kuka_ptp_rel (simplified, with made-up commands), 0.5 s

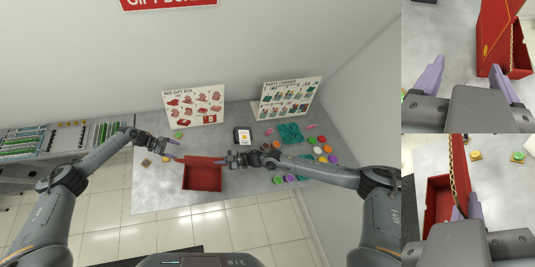R joints 61 53 -112 102 -7 17 44, 382 -87 1070, 6 85 -53, 100 -7 1, 7. L joints 45 39 -72 65 -57 34 6, 455 146 1034, -13 -84 -53, -99 16 0, 75. Torso joints 697. Base. Head 0 66. Camera 220 0 1807, 41 0 -91, 0 -100 0

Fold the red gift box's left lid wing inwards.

R: PTP_REL {A1 0.03, A2 0.09, A3 0.00, A4 0.05, A5 -0.03, A6 0.03, A7 -0.03}
R: GRIP(0.4)
L: PTP_REL {A1 -8.34, A2 5.52, A3 4.49, A4 14.82, A5 4.69, A6 -7.11, A7 4.83}
